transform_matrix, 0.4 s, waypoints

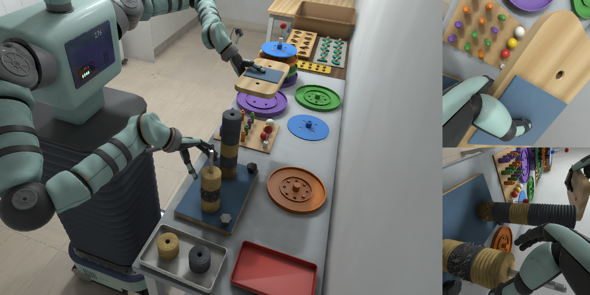R 458 -97 178, 62 -17 -76, 26 97 0, 72, tips 13 -3 104, 17 82 105, 4 82 106. L 525 259 295, 99 -16 0, 0 0 100, 15, tips 13 -25 104, 17 -53 105, 4 -53 105. Base. Camera 672 -655 787, -21 71 -67, 95 32 4
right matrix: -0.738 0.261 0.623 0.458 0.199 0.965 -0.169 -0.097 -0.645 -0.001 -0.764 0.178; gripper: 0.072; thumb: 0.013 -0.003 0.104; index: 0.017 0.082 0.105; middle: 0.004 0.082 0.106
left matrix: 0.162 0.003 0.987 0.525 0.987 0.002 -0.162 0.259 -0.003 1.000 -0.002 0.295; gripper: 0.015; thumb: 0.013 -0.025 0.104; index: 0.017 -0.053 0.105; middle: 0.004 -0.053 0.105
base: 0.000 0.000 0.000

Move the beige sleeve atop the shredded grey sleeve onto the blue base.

right matrix: -0.739 0.261 0.622 0.477 0.199 0.965 -0.168 -0.101 -0.644 0.000 -0.765 0.152; gripper: 0.048; thumb: 0.013 0.010 0.105; index: 0.017 0.069 0.105; middle: 0.004 0.069 0.106
left matrix: 0.162 0.002 0.987 0.524 0.987 0.002 -0.162 0.259 -0.003 1.000 -0.002 0.296; gripper: 0.000; thumb: 0.014 -0.039 0.099; index: 0.017 -0.041 0.101; middle: 0.004 -0.047 0.103
